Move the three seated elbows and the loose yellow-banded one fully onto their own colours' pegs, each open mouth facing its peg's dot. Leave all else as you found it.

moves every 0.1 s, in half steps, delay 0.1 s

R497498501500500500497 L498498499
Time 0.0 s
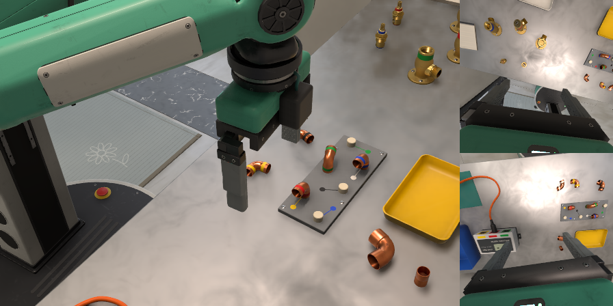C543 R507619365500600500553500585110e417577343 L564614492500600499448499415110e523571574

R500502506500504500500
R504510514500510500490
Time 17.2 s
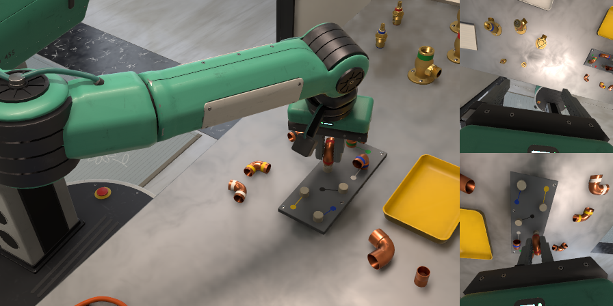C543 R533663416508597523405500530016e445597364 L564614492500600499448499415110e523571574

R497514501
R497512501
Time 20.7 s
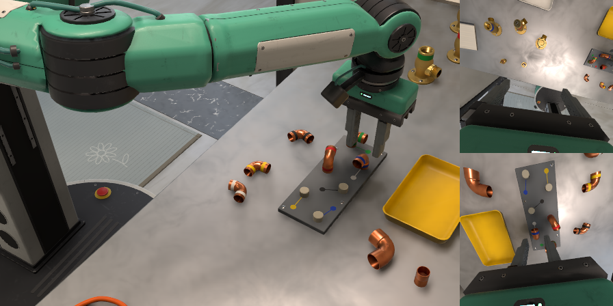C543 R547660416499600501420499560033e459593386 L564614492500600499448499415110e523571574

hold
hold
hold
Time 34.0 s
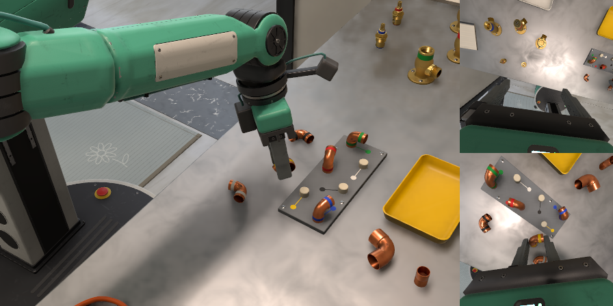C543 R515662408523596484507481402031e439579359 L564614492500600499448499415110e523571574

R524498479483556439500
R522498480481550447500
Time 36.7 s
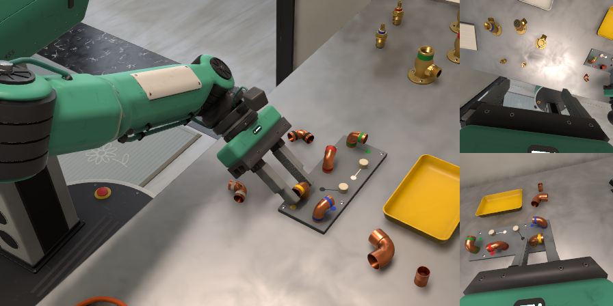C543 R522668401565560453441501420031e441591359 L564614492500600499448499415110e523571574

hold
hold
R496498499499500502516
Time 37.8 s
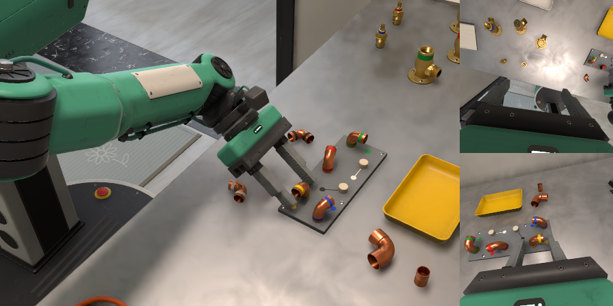C543 R522668401564560453440500420047e441591359 L564614492500600499448499415110e523571574

R496478501
R496462501
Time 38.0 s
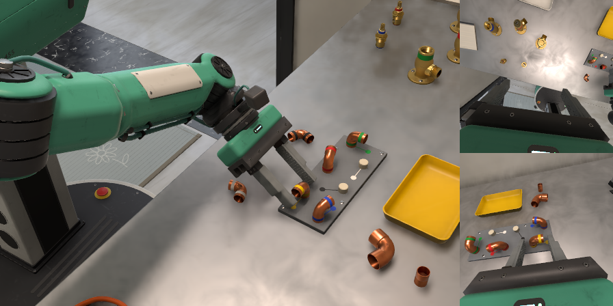C543 R522667401564561453440500420047e441591359 L564614492500600499448499415110e523571574

R493446502501500498526e492466497
R487428506e490452499
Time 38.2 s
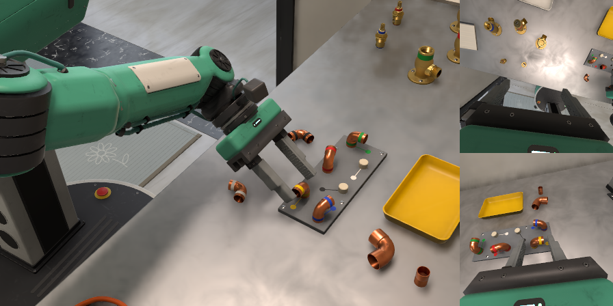C543 R522664401564560453440500420047e440589359 L564614492500600499448499415110e523571574

R481418512500500500540e489450500
R475422517500500500526
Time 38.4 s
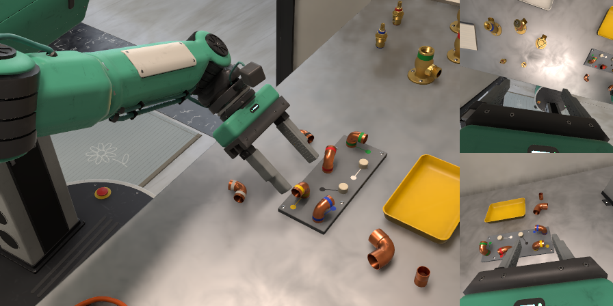C543 R520654402565560453441501420083e438580358 L564614492500600499448499415110e523571574

R475436517500500500516
R482454510
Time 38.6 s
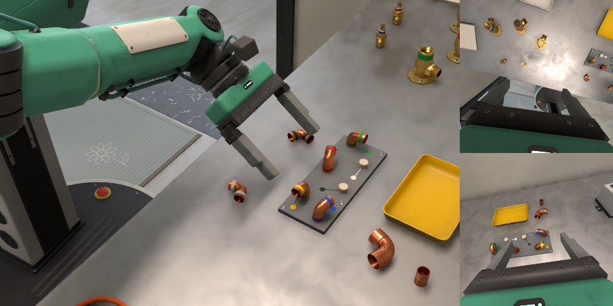C543 R518646405565560453441501420109e437576358 L564614492500600499448499415110e523571574

R487470506
R490486503
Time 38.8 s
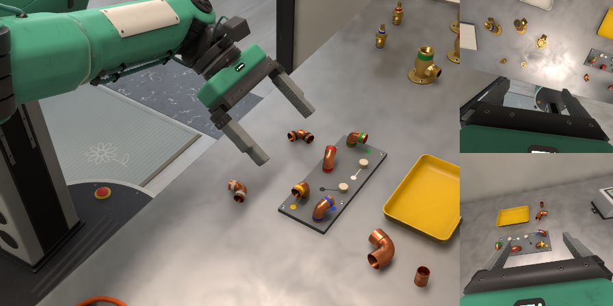C543 R516642406564560453441501420110e436575358 L564614492500600499448499415110e523571574

hold
R498498499
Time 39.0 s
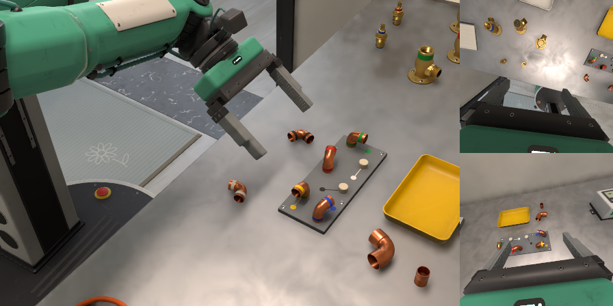C543 R515640406564560453441500420110e436574357 L564614492500600499448499415110e523571574

hold
hold
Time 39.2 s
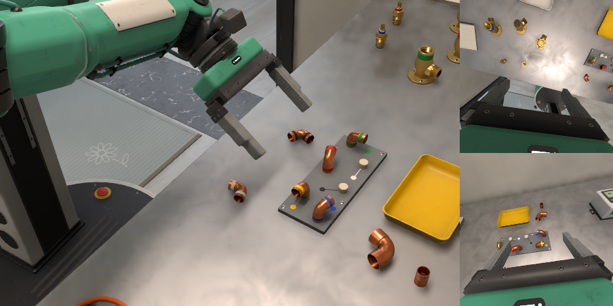C543 R516640406564560453440500420110e436574357 L564614492500600499448499415110e523571574

hold
hold
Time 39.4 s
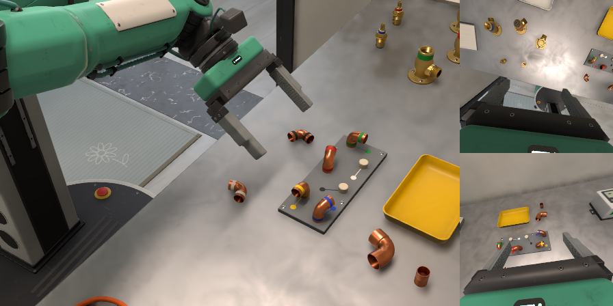C543 R516640406564560453440500420110e436574358 L564614492500600499448499415110e523571574

hold
hold
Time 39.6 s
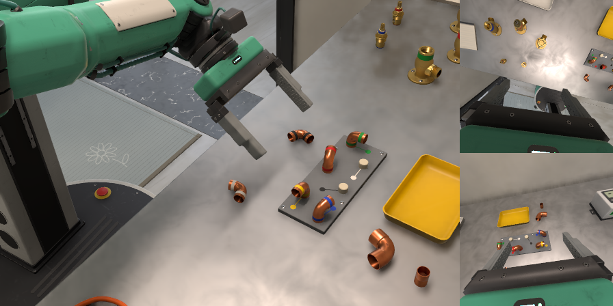C543 R516640406564560453440500420110e436574358 L564614492500600499448499415110e523571574

hold
hold
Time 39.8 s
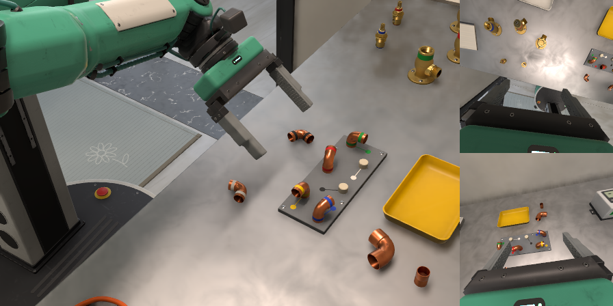C543 R516640406564560453440500420110e436574358 L564614492500600499448499415110e523571574

hold
hold
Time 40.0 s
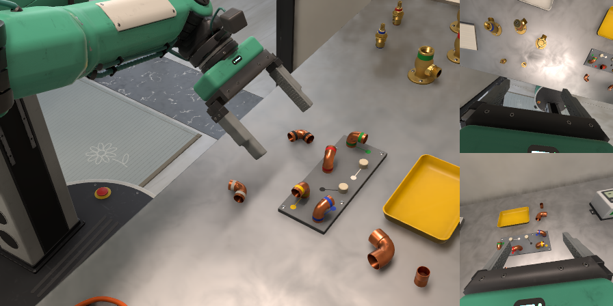C543 R516640406564560453440500420110e436574358 L564614492500600499448499415110e523571574

done
